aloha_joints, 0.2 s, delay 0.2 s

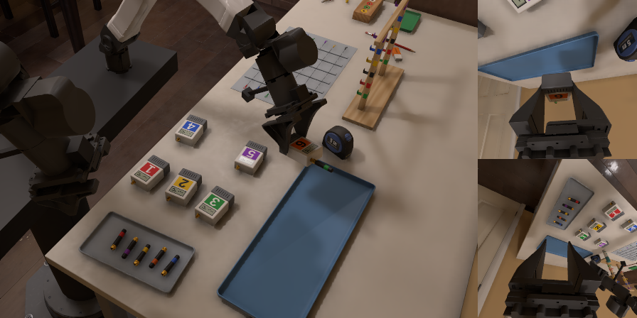R joints 14 -2 94 66 84 -6, 357 -213 231, 33 19 -92, -36 93 7, 40. L joints 12 36 77 26 82 -7, 599 167 125, 62 -28 -74, 38 92 -3, 49. Camera 755 -522 811, -25 63 -73, 91 41 4
[0.206, 0.629, 1.336, 0.447, 1.425, -0.122, 0.66, 0.236, -0.028, 1.639, 1.154, 1.458, -0.097, 0.54]

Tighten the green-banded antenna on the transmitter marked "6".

[0.179, 0.835, 1.071, 0.617, 1.585, 0.019, 0.60, 0.238, -0.030, 1.640, 1.154, 1.510, -0.195, 0.54]
